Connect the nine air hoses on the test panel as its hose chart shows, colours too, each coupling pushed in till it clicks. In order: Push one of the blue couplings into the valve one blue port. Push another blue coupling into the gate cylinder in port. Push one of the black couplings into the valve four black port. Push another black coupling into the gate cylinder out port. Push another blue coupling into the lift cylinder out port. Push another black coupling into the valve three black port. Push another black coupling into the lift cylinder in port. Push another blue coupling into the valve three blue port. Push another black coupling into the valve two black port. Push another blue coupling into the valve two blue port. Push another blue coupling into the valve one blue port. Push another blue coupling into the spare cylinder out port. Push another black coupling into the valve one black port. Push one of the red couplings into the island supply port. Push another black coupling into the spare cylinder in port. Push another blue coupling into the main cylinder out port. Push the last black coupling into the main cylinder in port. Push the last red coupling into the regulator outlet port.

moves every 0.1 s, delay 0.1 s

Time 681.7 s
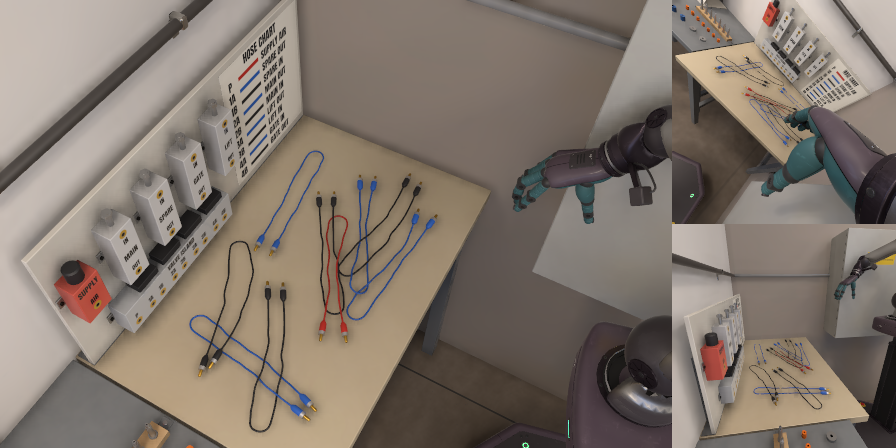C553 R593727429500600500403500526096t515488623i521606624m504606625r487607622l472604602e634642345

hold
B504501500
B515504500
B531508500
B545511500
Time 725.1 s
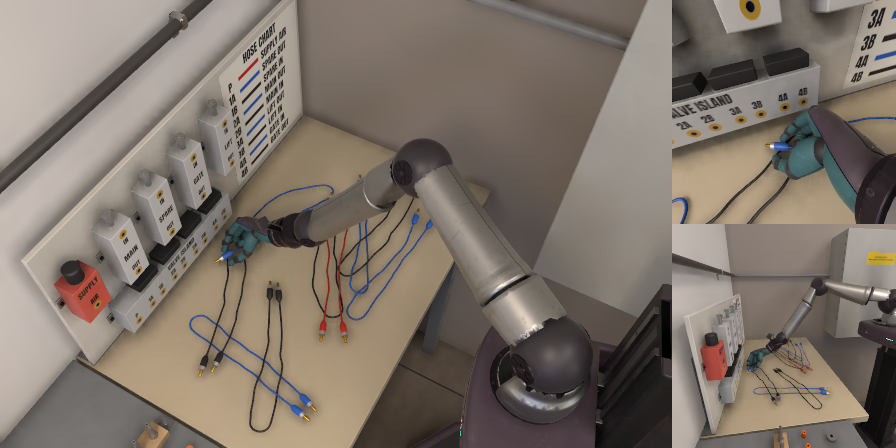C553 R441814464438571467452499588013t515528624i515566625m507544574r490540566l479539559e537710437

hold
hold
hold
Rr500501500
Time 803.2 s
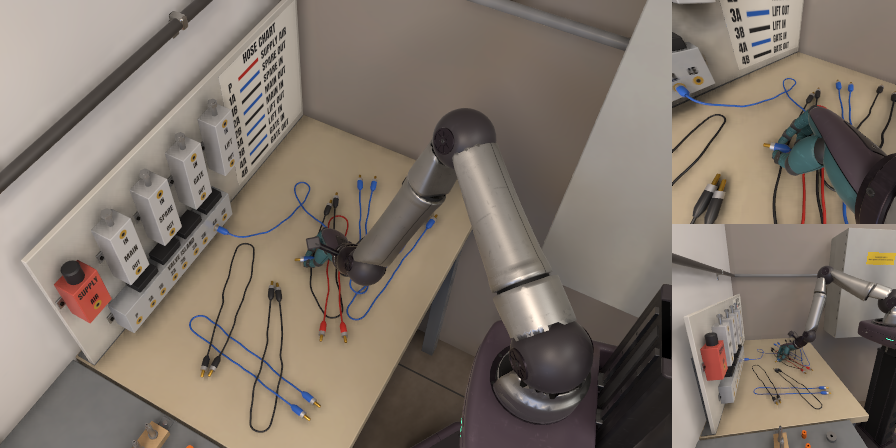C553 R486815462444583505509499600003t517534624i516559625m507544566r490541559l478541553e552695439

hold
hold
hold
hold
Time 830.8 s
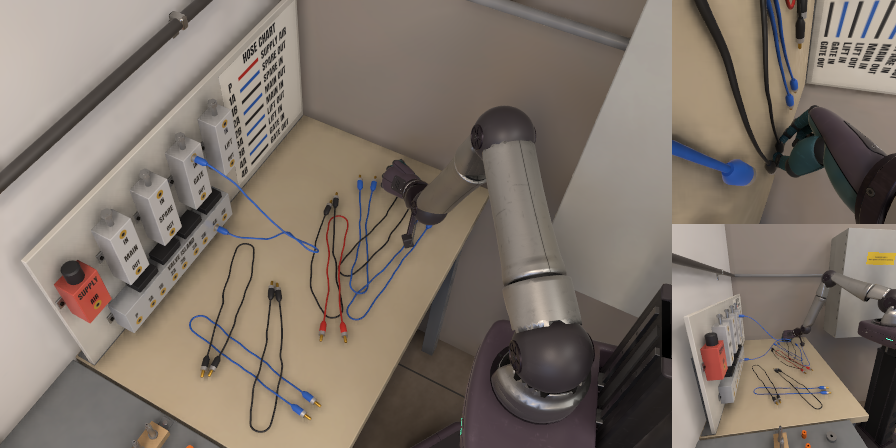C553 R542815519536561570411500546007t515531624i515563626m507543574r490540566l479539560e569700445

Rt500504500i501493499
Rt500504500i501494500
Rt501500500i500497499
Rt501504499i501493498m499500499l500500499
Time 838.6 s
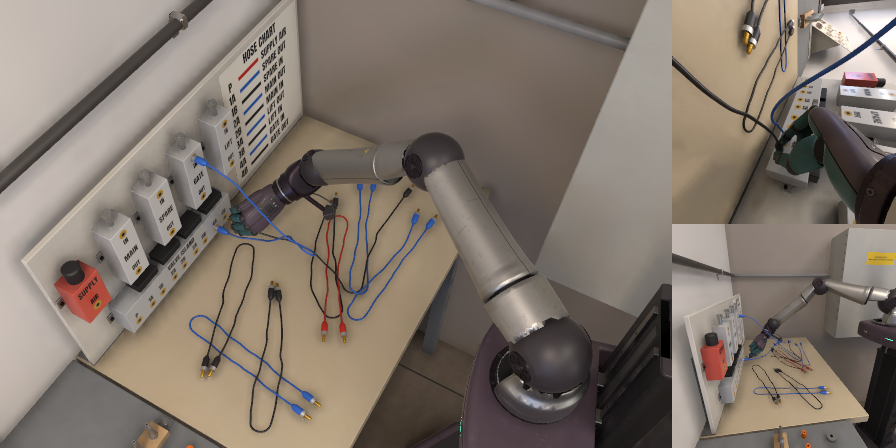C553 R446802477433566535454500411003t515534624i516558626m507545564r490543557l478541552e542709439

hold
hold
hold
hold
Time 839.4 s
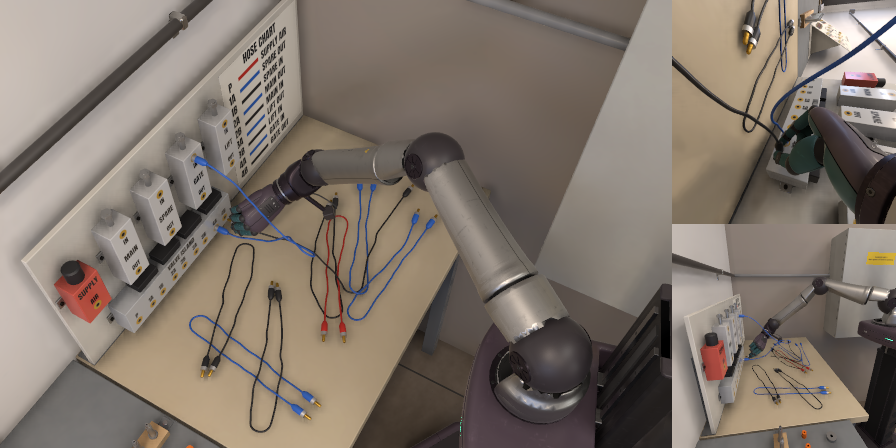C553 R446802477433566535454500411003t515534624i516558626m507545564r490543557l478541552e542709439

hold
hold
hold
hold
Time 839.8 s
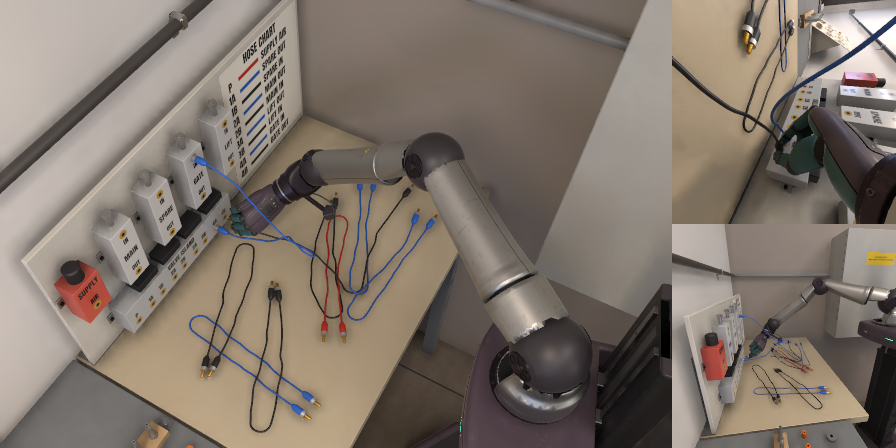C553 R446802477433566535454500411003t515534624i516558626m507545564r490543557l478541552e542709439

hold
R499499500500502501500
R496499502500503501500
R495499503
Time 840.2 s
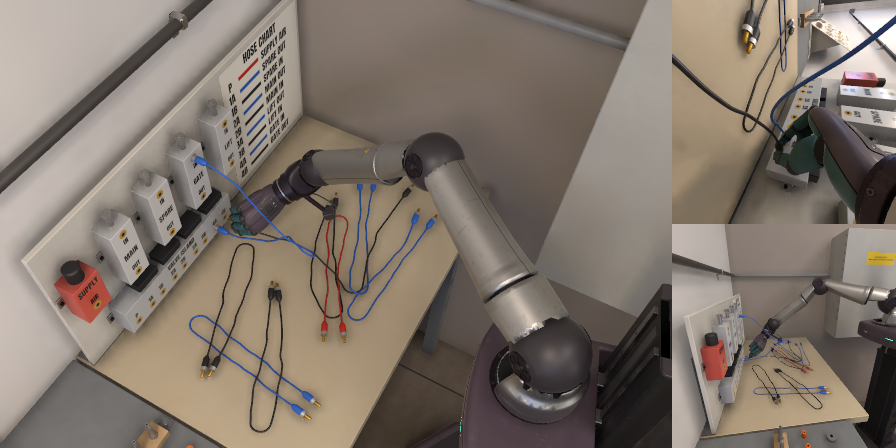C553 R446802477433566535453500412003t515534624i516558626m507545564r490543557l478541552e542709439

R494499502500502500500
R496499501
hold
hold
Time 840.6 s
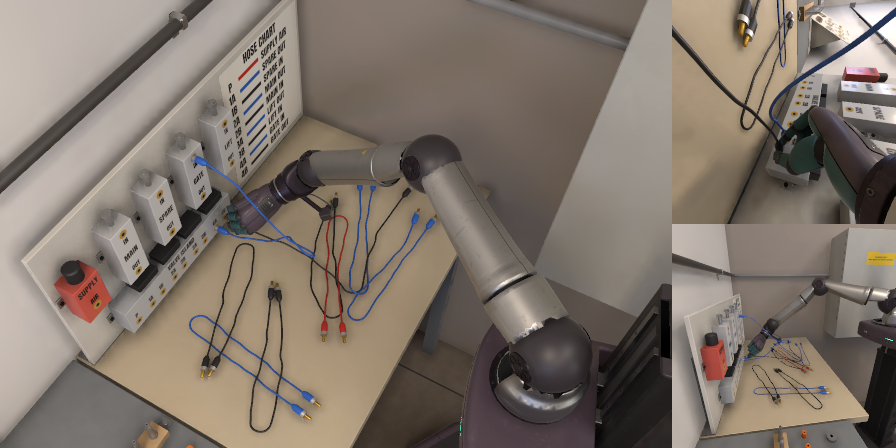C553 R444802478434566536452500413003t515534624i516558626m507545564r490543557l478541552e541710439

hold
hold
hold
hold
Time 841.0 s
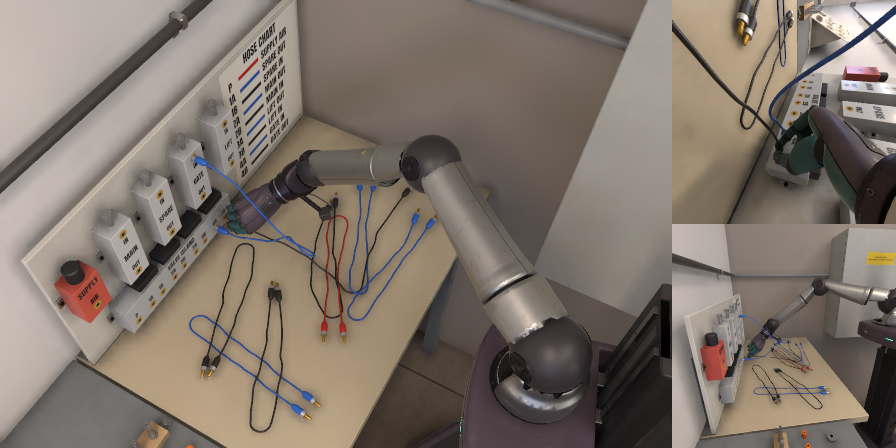C553 R444802478434566537451500413003t515534624i516558626m507545564r490543557l478541552e541710439

hold
hold
hold
hold
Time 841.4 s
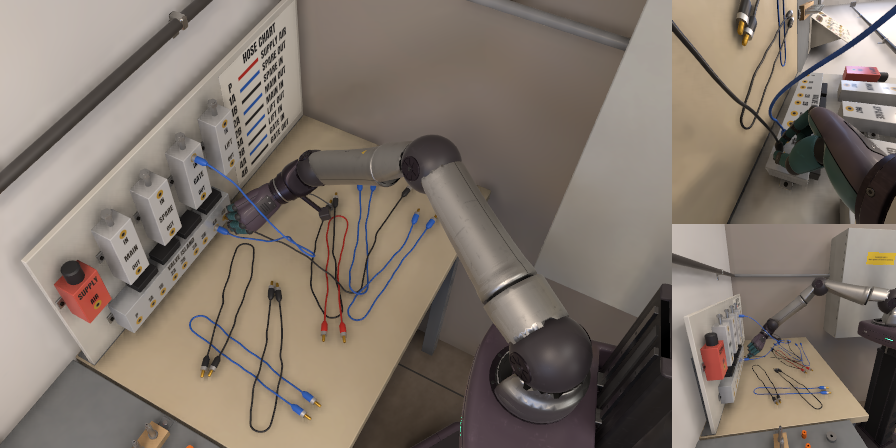C553 R444802478434566537451500413003t515534624i516558626m507545564r490543557l478541552e541710439

hold
hold
hold
hold
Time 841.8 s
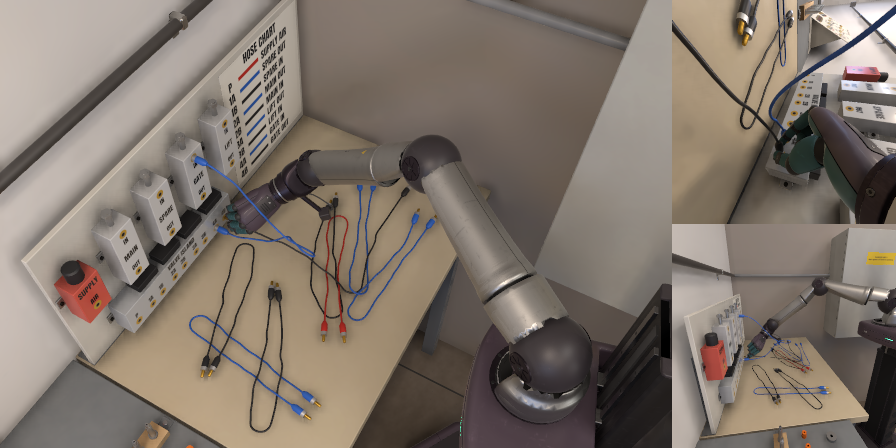C553 R444802478434566537451500413003t515534624i516558626m507545564r490543557l478541552e541710439

hold
Rt501508498
hold
hold
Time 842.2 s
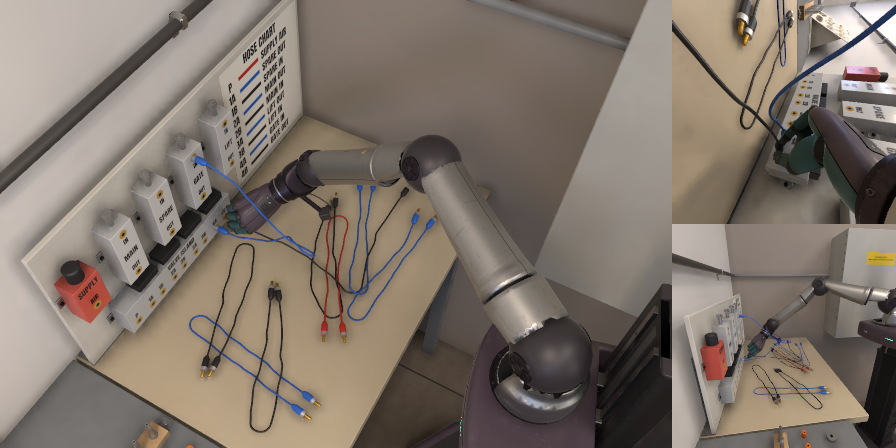C553 R444802478434566537451500413003t515534624i516558626m507545564r490543557l478541552e541710439

hold
hold
R499499500
R498499501t501510497i501491497
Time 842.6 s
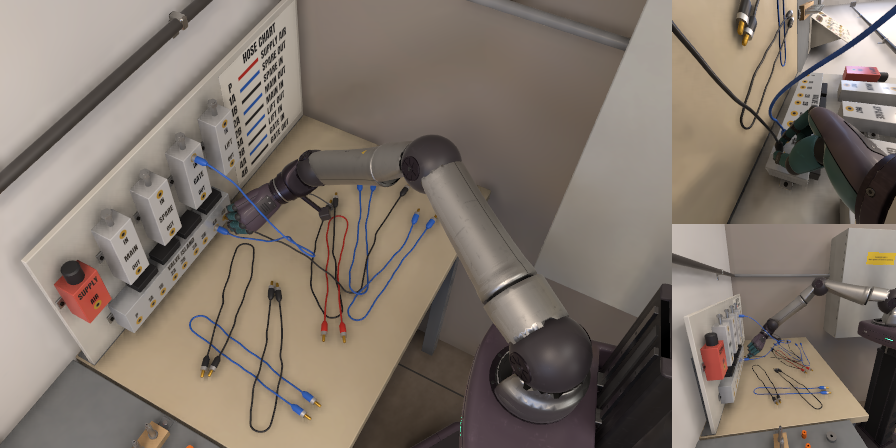C553 R444802478434566537451500413003t515534624i516558626m507545564r490543557l478541552e541710439

R498499501500499500500m500500499r500500499l501500499
R499499501500498500500
R499499501500497500500
Rt502511497i502488496
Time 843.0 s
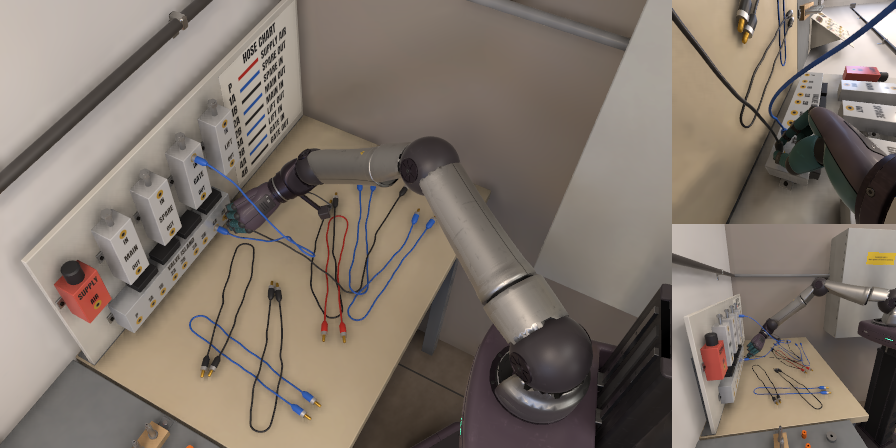C553 R444802479434566536452500412002t515534624i516558626m507545563r490543556l479541551e540711439

R499499500500497500500t501513496i502487495
R499499500500497500500t502515495i503485494
R498499501500495500500t501517494i503483494
R498499501501495500500t501519493i503482493
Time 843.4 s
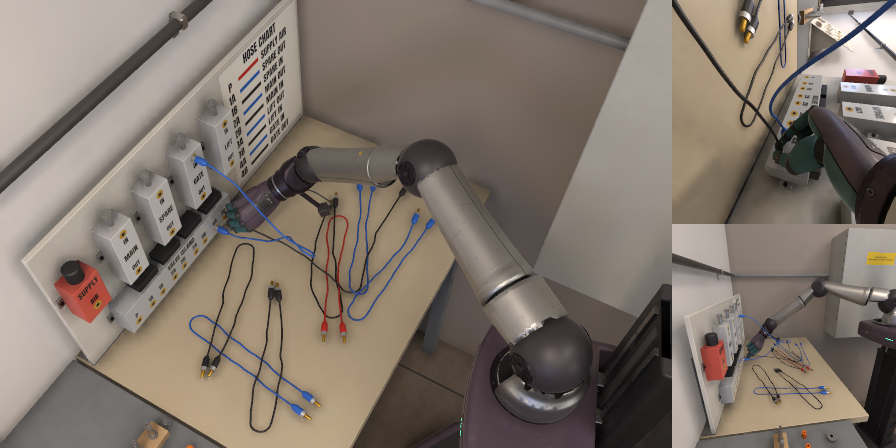C553 R443802479433566534455500411002t516534624i516557625m507545563r490543556l479541551e539712438

R498499501501495500500t501520493i503481493
R498499501500496500500i503481492
R497499501500497500500i503480492
hold
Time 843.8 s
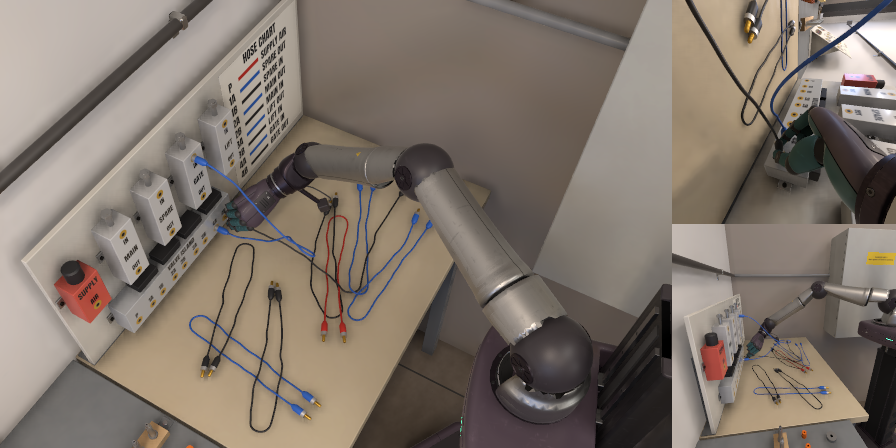C553 R443802479431566530460500408001t516535624i516558626m507545563r490543556l479541551e538715438

R496499501
R496499501
hold
hold
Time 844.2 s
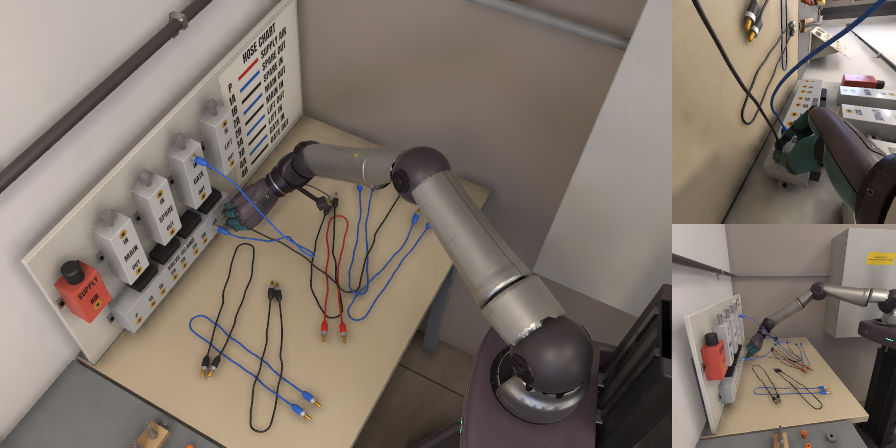C553 R443802479431566530461500408001t517535624i516558626m507545563r490543556l479541551e537716438

hold
hold
hold
hold
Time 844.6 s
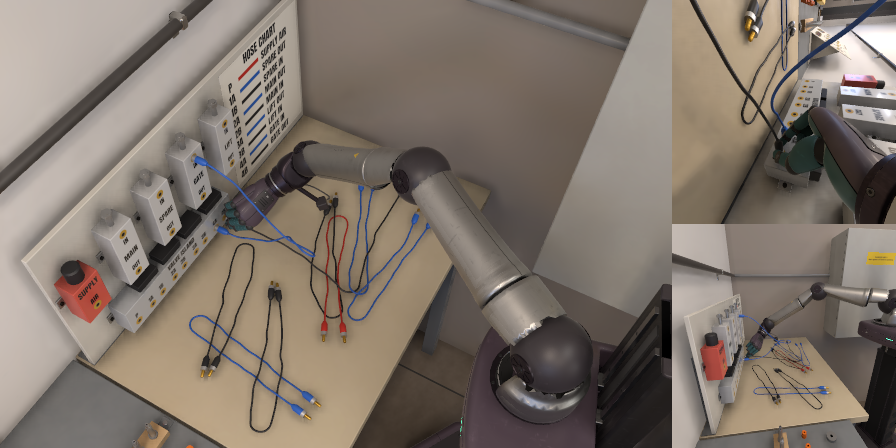C553 R443802479431566530461500408001t517535624i516558626m507545563r490543556l479541551e537716438

hold
Rt499518493i503481492
R500499499t500509497i502491497
R502499499501500502500t500499500i500501500
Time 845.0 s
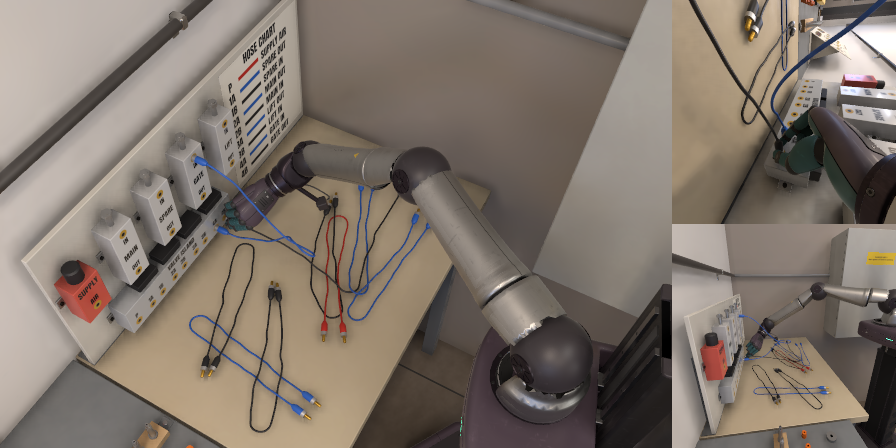C553 R443802479431566530461500408001t516535624i516558626m507545563r490543556l479541551e537716438

R505500497503500506500t500498500i500502500
R508502495505500512500t500496500i499504500
R513503492507500516500
R515503490507500518500e538506517
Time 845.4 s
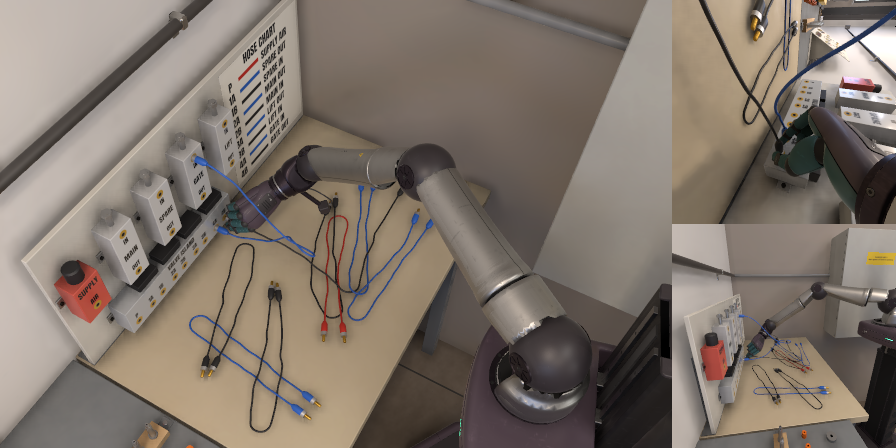C553 R443802479427560531461500408007t516531624i515561626m507545563r490543556l479541551e540716439

R514503491508500519500i500502500m500501503r500499502l500500503e537512516
R511503492508500518500t499500500m500499504r500498506l500499503e533519515
R507501495506500514500m500499508r500499504l501498506e522515509
Rm499500505l500498504e513512506
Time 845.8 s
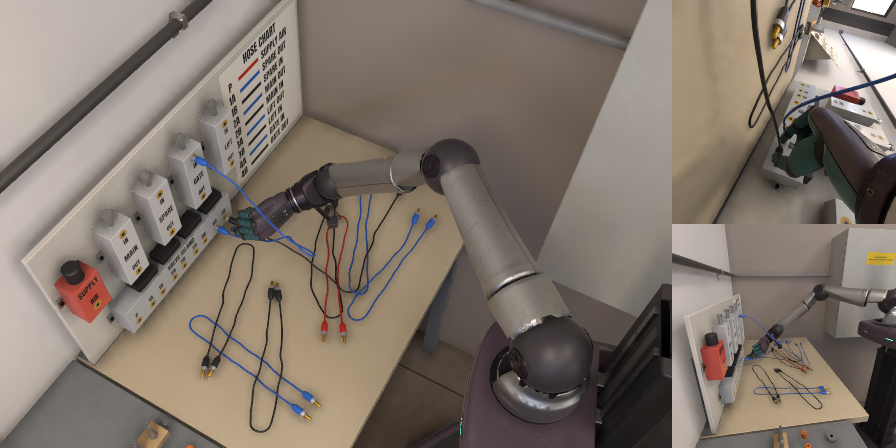C553 R447803477417542536461500408009t516530624i515564626m507544566r490541560l478541554e550718444

R502499498m499500504r500500502l500500503
Rm500500502l500500502
Rm500500502
Rm500500502r500500502
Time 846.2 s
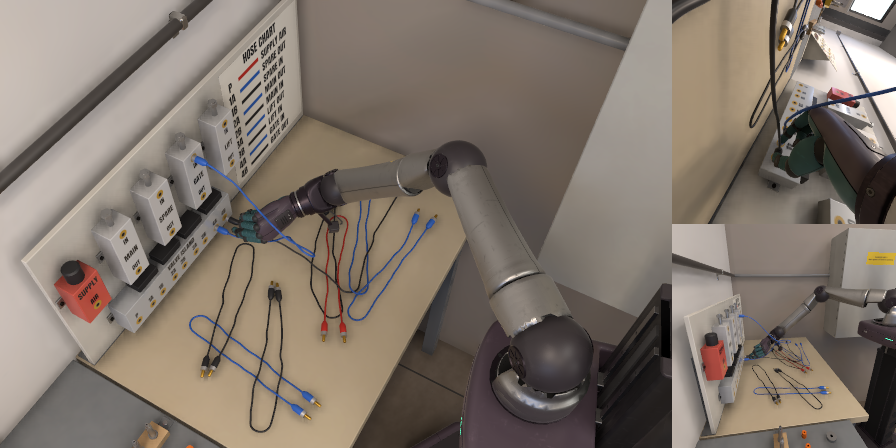C553 R448803477415537536461500408009t516530624i515564626m506544571r490541563l478539558e554721446

Rm500500502l500500501
Rm500500502r500500502
hold
Rr500499501
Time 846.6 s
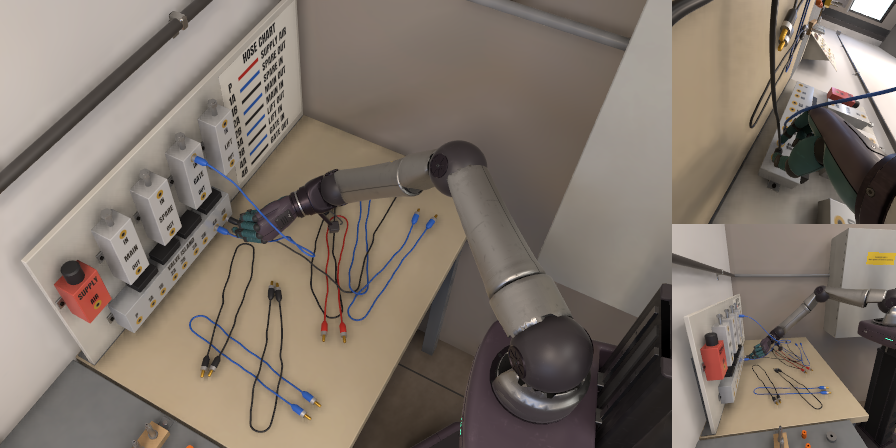C553 R448803477415537536461500408009t516530624i515564626m506544574r490541565l478539559e554721446

Rr500499501
hold
Rt499504500i500494500
hold
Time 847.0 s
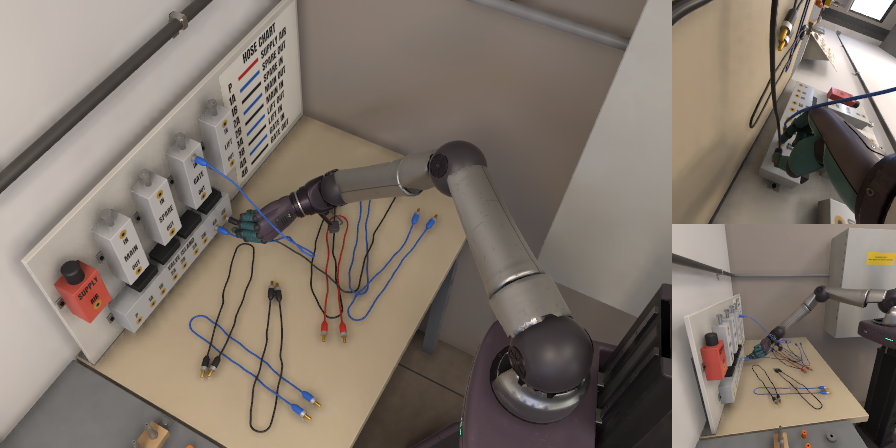C553 R448803477415537536461500408009t516530624i515564626m506544574r490540566l478539559e554721446

Rt500504500i501493499
Rt500504500i501493499
Rt500504500i501494500
Rt500501500i500498500
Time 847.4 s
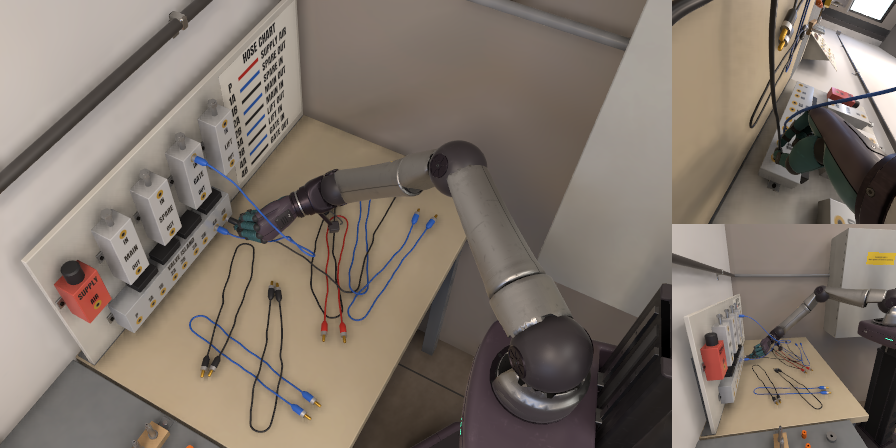C553 R448803477415537536461500408000t515535624i516556626m506544574r490540566l478539559e554721446

Rt501506498i501494497m500500499r500500499
R500499500t501513495i502488494m500500497r500500497l501500497
Rt502518493i503484493
R499499500t501513496i502488496m500500497r500500497
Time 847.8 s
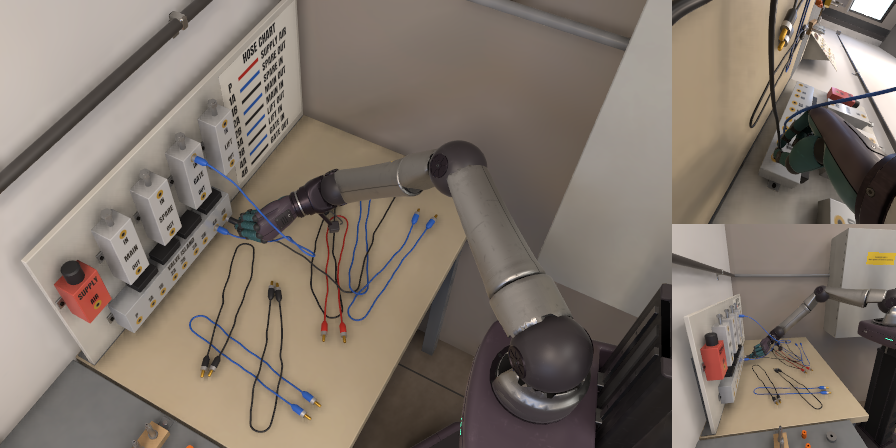C553 R448803477415537536461500408000t515536624i516554625m506544572r490540564l479539558e554721446

R498498500t500506498i501494498m500500497r500500497l500500498
R497498501m500500497
R495497502t500507498r499501499l500501499
R494497503
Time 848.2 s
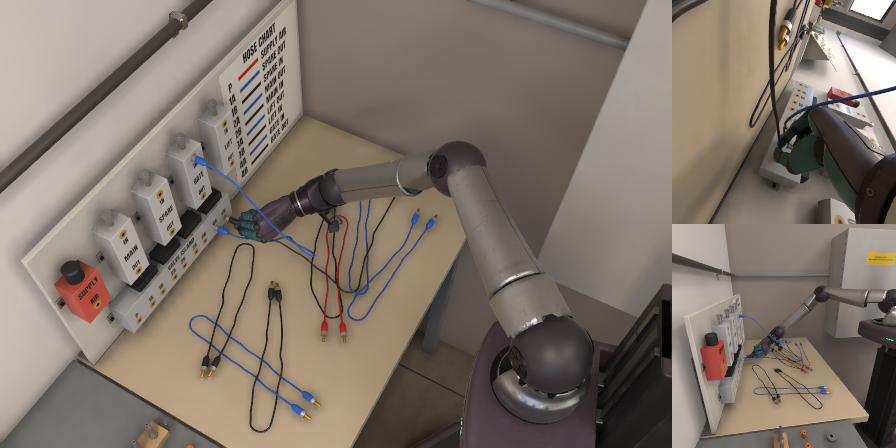C553 R448803477415538536461500408000t515536624i516554625m506544569r491540561l479539555e554721446

R492497503
R492497504
R491497505
R490497505
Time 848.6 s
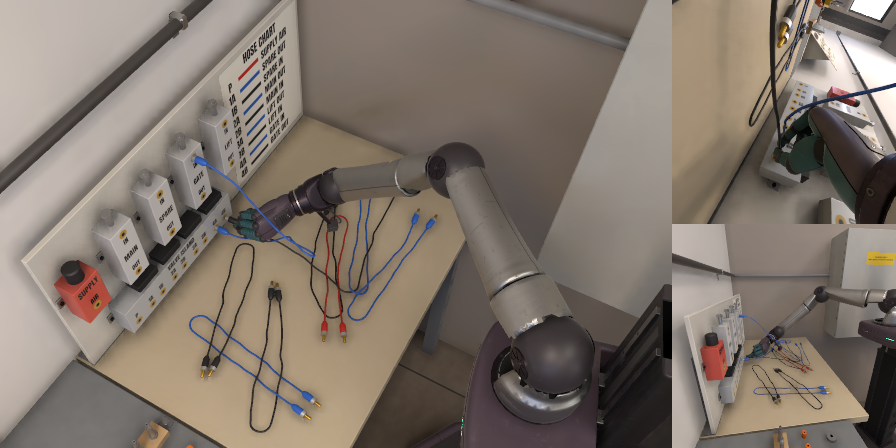C553 R447802477415538536461500408000t516536624i516554625m506544568r490541561l479540555e553721445

R489497506
R489497505
hold
hold
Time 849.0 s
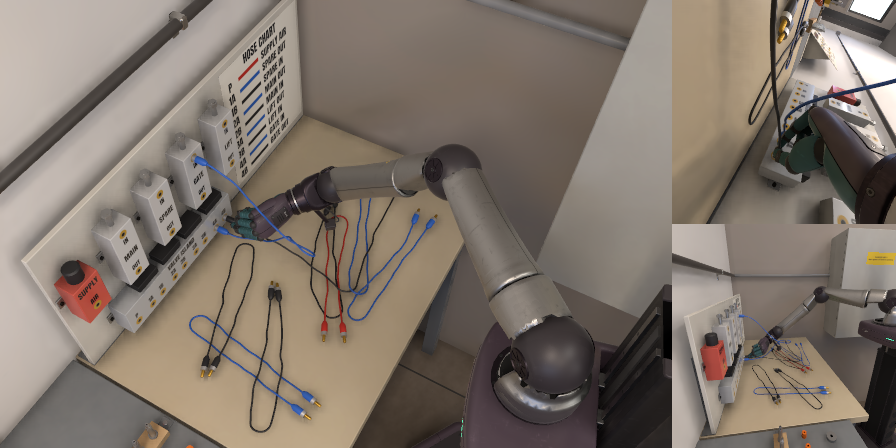C553 R446802478415538536461500408000t517536624i516555625m506544568r490541561l479540555e551722445

hold
hold
hold
hold
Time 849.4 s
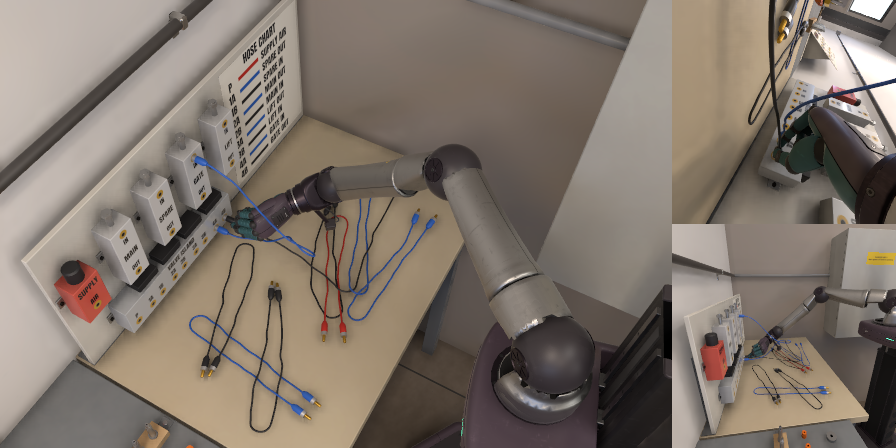C553 R446802478415538536461500408000t517536624i516555625m506544568r490541561l479540555e551722445

hold
hold
hold
hold
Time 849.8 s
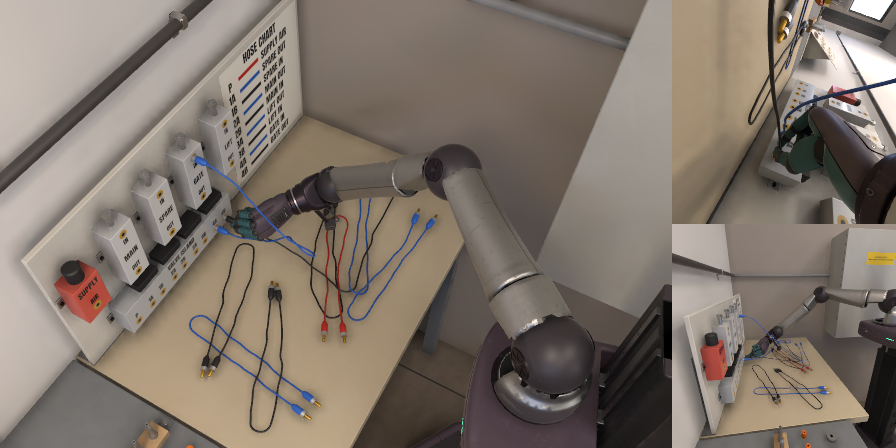C553 R446802478415538536461500408000t517536624i516555625m506544568r490541561l479540555e551722445

hold
hold
hold
hold
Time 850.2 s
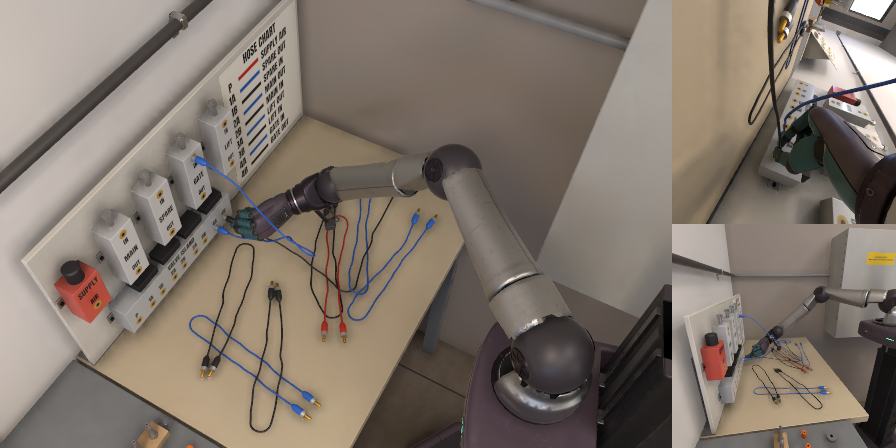C553 R446802478415538536461500408000t517536624i516555625m506544568r490541561l479540555e551722445

hold
hold
hold
hold
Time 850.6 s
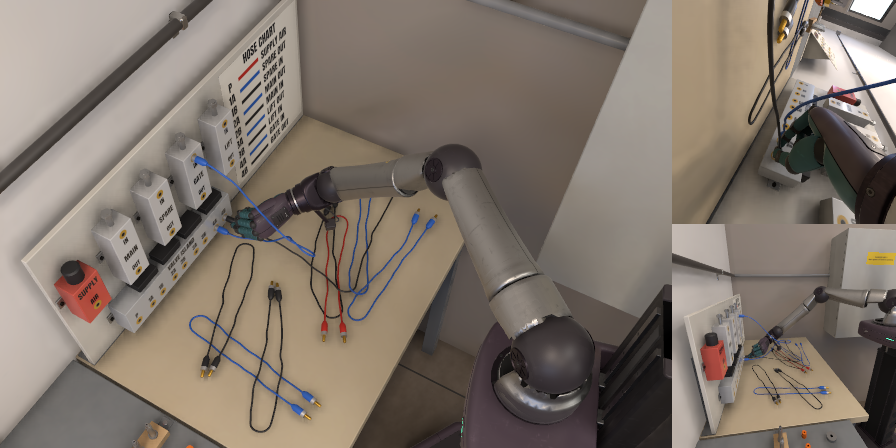C553 R446802478415538536461500408000t517536624i516555625m506544568r490541561l479540555e551722445

hold
hold
hold
hold
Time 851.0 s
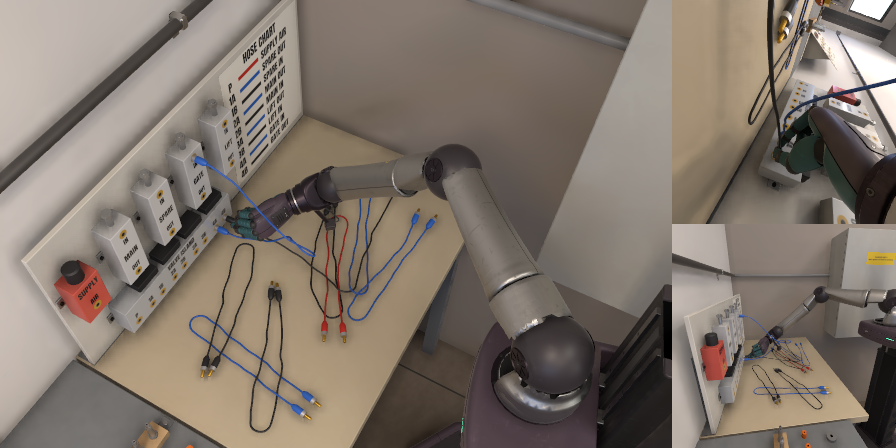C553 R446802478415538536461500408000t517536624i516555625m506544568r490541561l479540555e551722445

hold
hold
hold
hold
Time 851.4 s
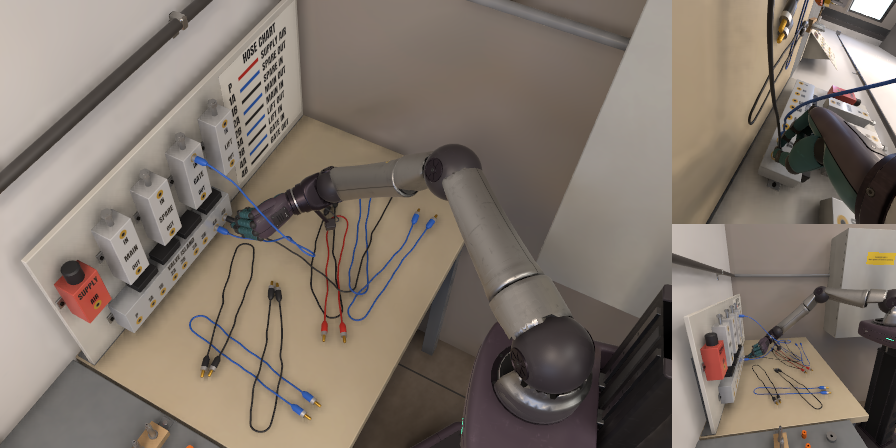C553 R446802478415538536461500408000t517536624i516555625m506544568r490541561l479540555e551722445

hold
hold
hold
hold
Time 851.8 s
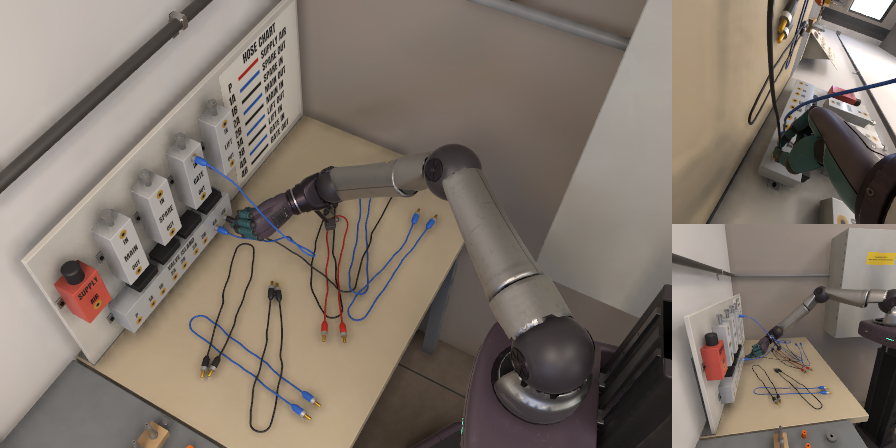C553 R446802478415538536461500408000t517536624i516555625m506544568r490541561l479540555e551722445

hold
hold
hold
hold
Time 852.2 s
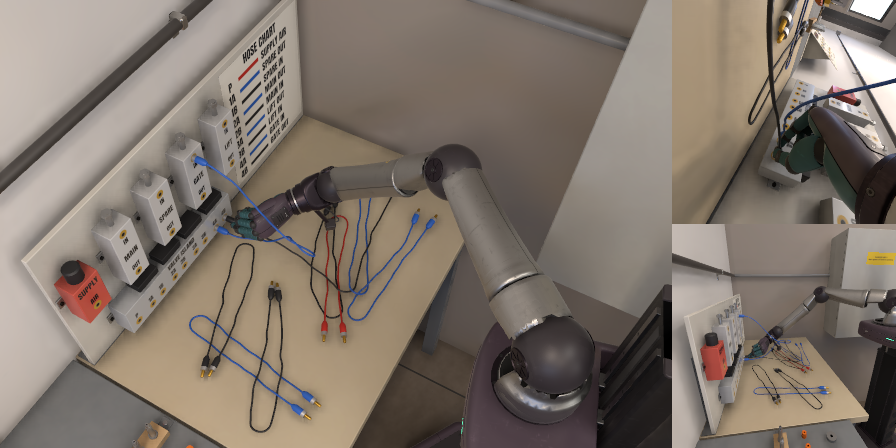C553 R446802478415538536461500408000t517536624i516555625m506544568r490541561l479540555e551722445

hold
hold
hold
hold
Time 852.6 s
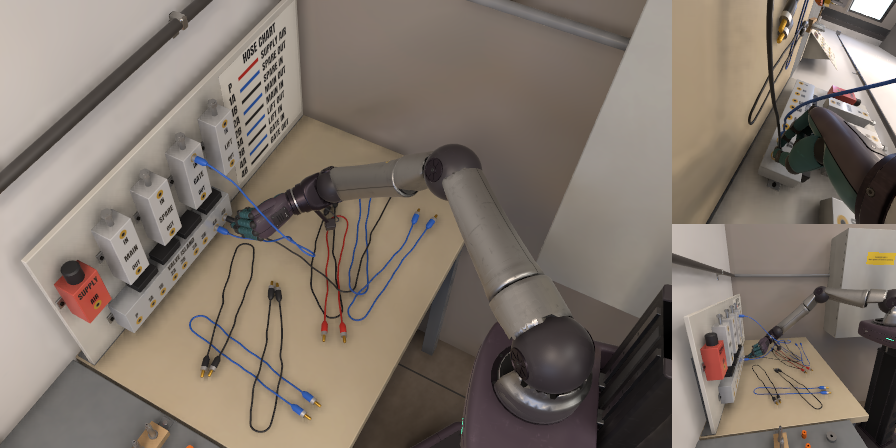C553 R446802478415538536461500408000t517536624i516555625m506544568r490541561l479540555e551722445

hold
hold
hold
hold
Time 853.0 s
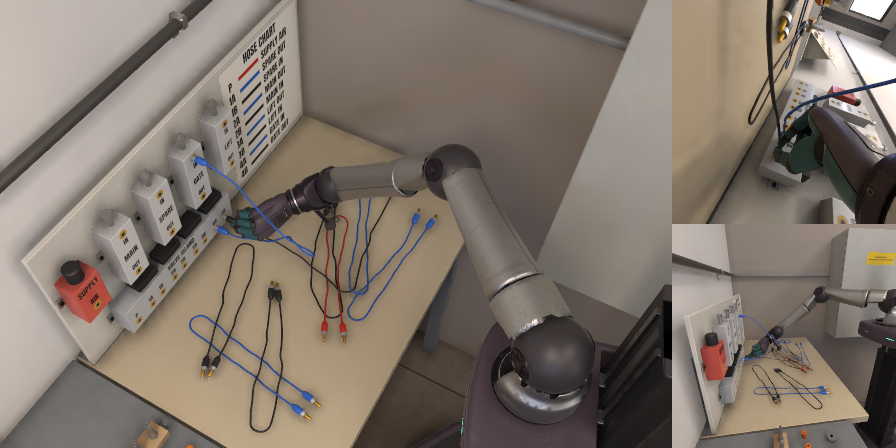C553 R446802478415538536461500408000t517536624i516555625m506544568r490541561l479540555e551722445

hold
hold
hold
hold
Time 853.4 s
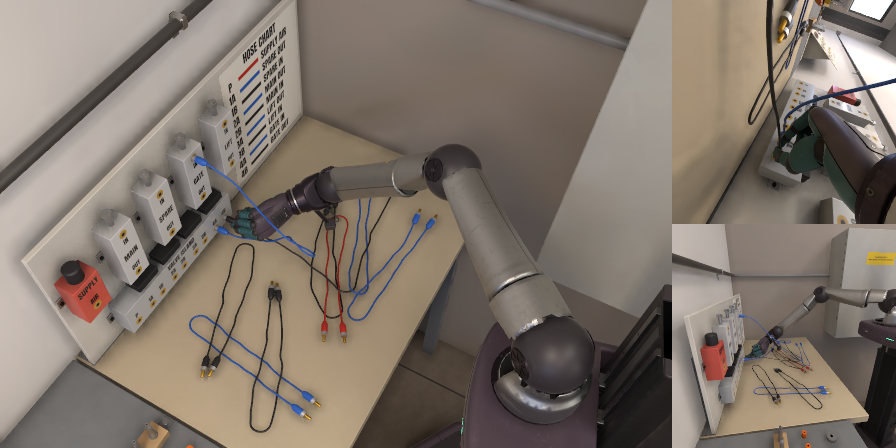C553 R446802478415538536461500408000t517536624i516555625m506544568r490541561l479540555e551722445

hold
hold
hold
hold
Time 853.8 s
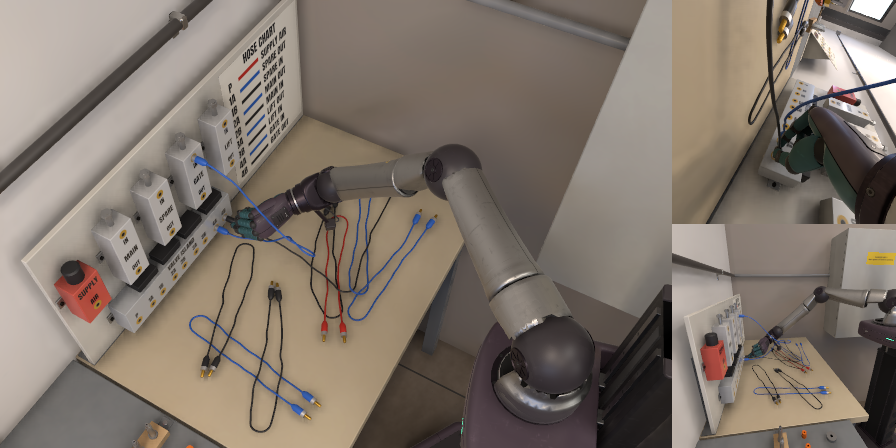C553 R446802478415538536461500408000t517536624i516555625m506544568r490541561l479540555e551722445

hold
hold
hold
hold
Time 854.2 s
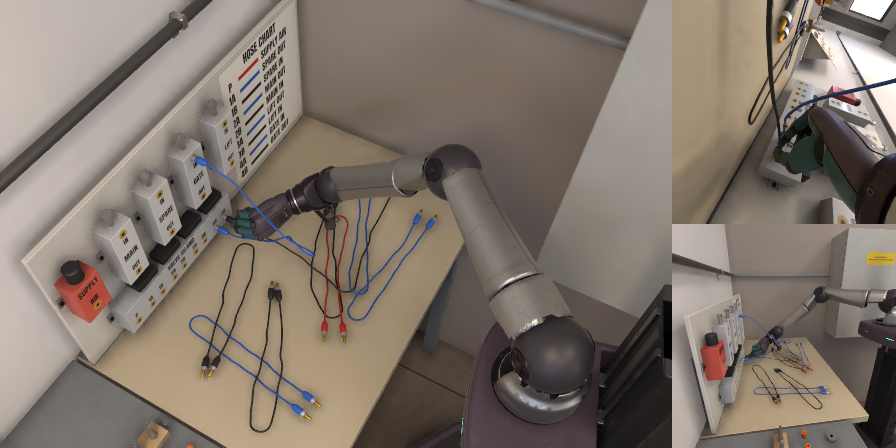C553 R446802478415538536461500408000t517536624i516555625m506544568r490541561l479540555e551722445

hold
hold
hold
hold
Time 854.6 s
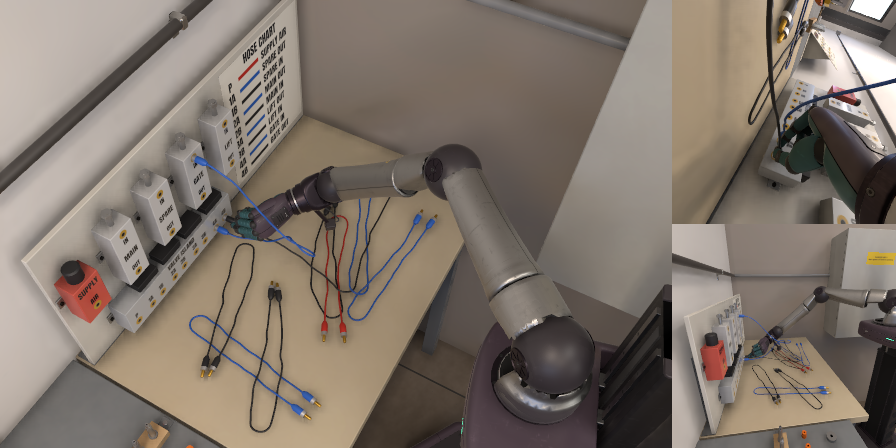C553 R446802478415538536461500408000t517536624i516555625m506544568r490541561l479540555e551722445

hold
hold
hold
hold
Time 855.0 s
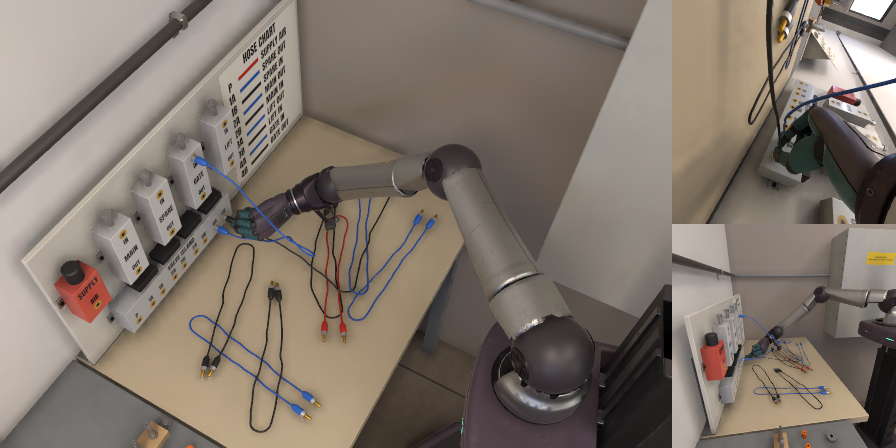C553 R446802478415538536461500408000t517536624i516555625m506544568r490541561l479540555e551722445

hold
hold
hold
hold
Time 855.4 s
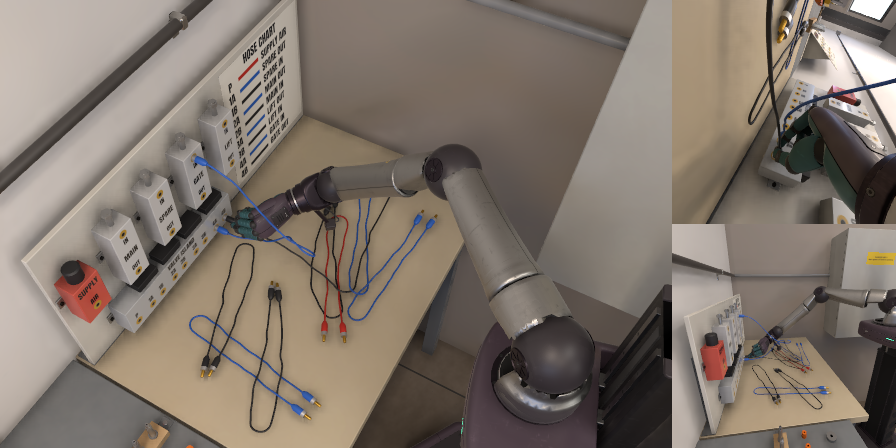C553 R446802478415538536461500408000t517536624i516555625m506544568r490541561l479540555e551722445

hold
hold
hold
hold
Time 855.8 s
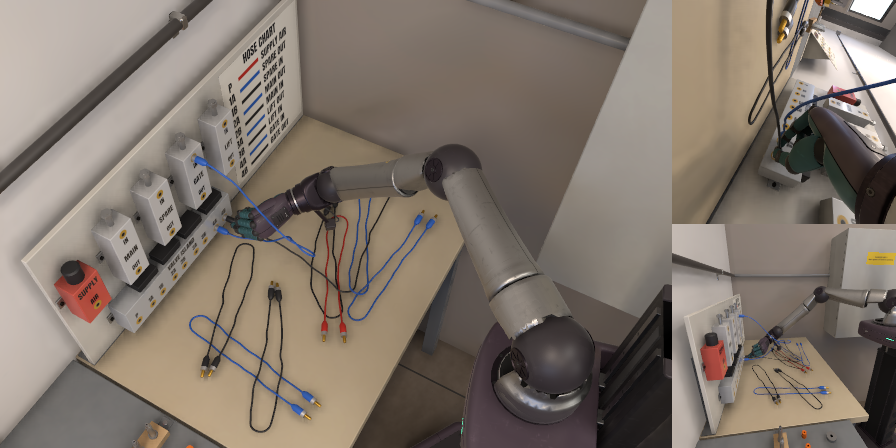C553 R446802478415538536461500408000t517536624i516555625m506544568r490541561l479540555e551722445

hold
hold
hold
hold
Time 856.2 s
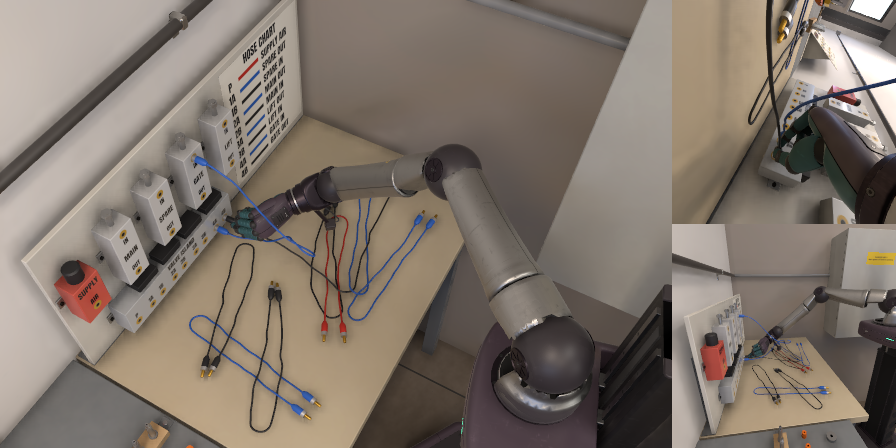C553 R446802478415538536461500408000t517536624i516555625m506544568r490541561l479540555e551722445

hold
hold
hold
hold
